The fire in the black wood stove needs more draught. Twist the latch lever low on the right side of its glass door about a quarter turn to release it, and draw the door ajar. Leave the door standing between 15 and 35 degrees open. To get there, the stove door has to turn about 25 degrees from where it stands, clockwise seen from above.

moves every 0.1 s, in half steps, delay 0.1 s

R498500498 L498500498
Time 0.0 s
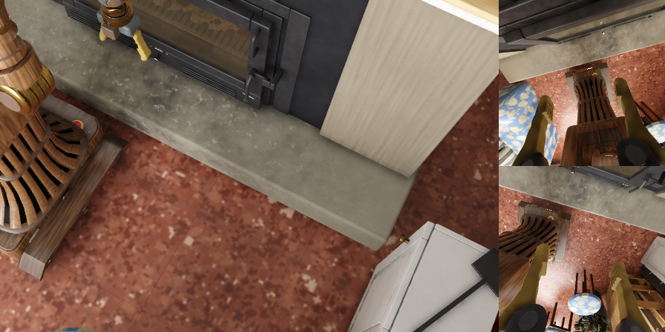C569 R436834455499600499589500455100e379730433 L381825528500600500589500454100e305768531

R500502498 L499504496
R500516498e517524524 L499516496e513532504
R500534498e517542524 L497534496e513550504
R499552496e520558526 L498552498e513566504
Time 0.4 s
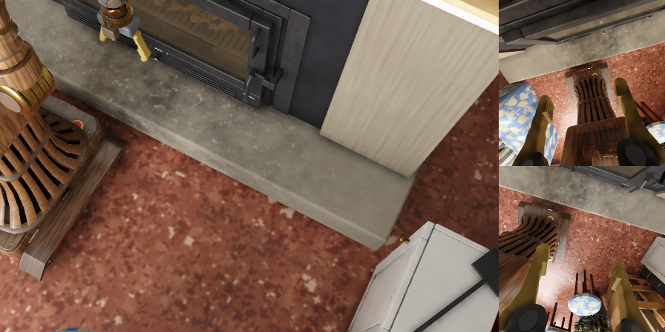C569 R436836455499600499589500455100e380732434 L382827528500600500589500454100e305770531

R499564496e524562527 L498564498e513574506
R499562496e524562527 L498564498e513574506
R498558498e520562526 L498558498e513572504
R498552498e515562524 L498552498e513570504
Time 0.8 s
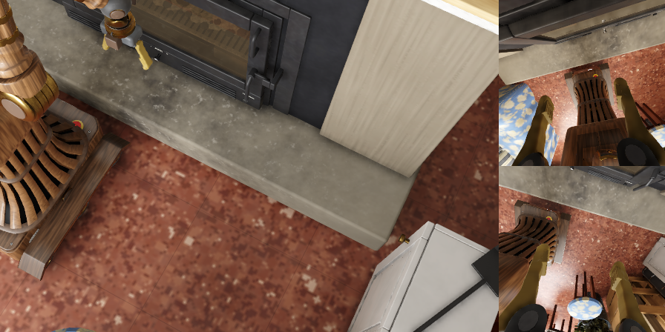C569 R436847455499600499589500455100e381741434 L381838528500600500589500454100e305780531

R500548498e513562522 L498548498e512568502
R500536498e507558519 L499536496e512562500
Re507540519 L499520496
hold
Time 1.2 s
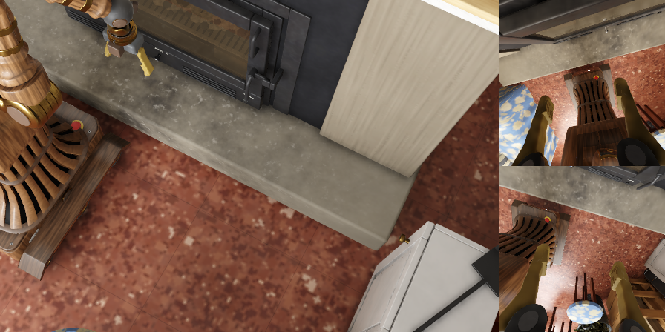C569 R436853455499600499589500455100e380749434 L381844528500600500589500454100e305788531

hold
hold
R512518500506500497496
R529538504509502495488
